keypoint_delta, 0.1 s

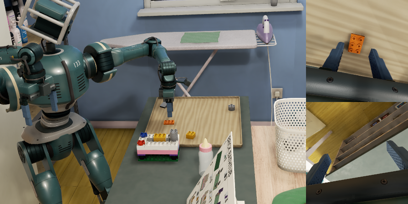R -413 619 1383, 0 100 -1, 52 1 85, 110. L 15 881 1904, -1 100 0, -10 0 -99, 50. Base. Camera 945, -3 40 92, 100 7 0

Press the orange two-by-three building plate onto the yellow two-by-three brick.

R500500500 L500520500500499500500499500
